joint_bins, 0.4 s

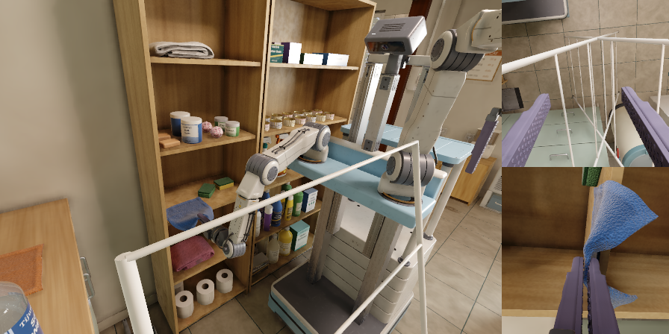R joints -8 94 70 -82 88 73, 725 -365 30, 2 -100 -7, 0 7 -100, 4. L joints 41 -2 92 0 90 -41, 517 391 496, 0 0 -100, 0 100 0, 80. Torso joints 752. Camera 1108 407 660, -58 -70 -42, -78 62 6

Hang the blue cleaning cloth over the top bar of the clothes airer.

109 111 136 146 147 122 0 128 128 128 128 128 128 255 128
